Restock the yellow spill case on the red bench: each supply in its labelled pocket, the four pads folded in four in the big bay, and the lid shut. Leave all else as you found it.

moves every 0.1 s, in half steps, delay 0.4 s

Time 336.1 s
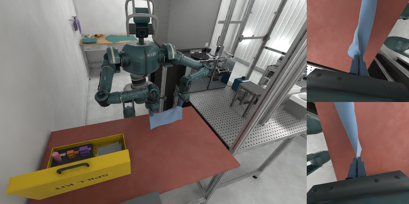C537 R502671437498600504546504411003e429627425 L557671467498600504454495589003e611617518

R433500489504492504500 L426500504502494502500
R433500487502492502500 L426500504504492502500
R437500489502492502500 L432500503504492502500
R441500491502492502500 L436500503502494502500
R449500492502494502500 L444500503500494502500
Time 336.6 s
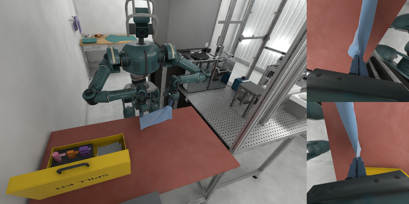C537 R484671435497600506552507415003e411625427 L537671468496600506448493585003e603623503

R455500492502496502500 L450500504502494502500
R463500493500496502500 L460500503e474502470
R471500494500496502500 L468500501500498502500e482492473
R478500496500496502500 L478500500500498502500e488488481
R482500497 L482500501e489490483
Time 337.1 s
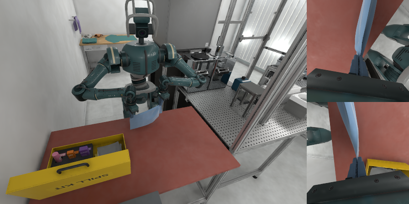C537 R468671432495600508557509419003e395622432 L520671469495600508443491581003e592630490

L490500501500498500500e493492489
L496500502
R500500498
hold
hold
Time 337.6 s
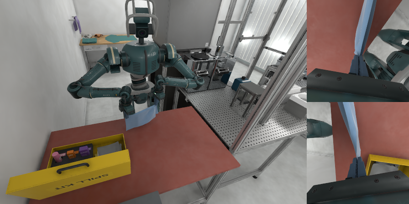C537 R460671431494599508560510420003e389619435 L512671470493599508441489580003e587629484

hold
hold
hold
hold
hold
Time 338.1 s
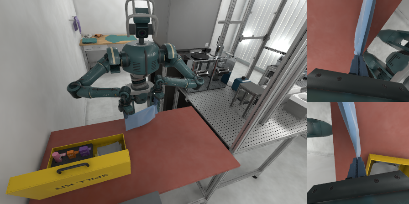C537 R460671431494599508560510421003e389619435 L511671470493599508440490579003e587628483

hold
hold
hold
hold
R500506500 L502506500502500500500
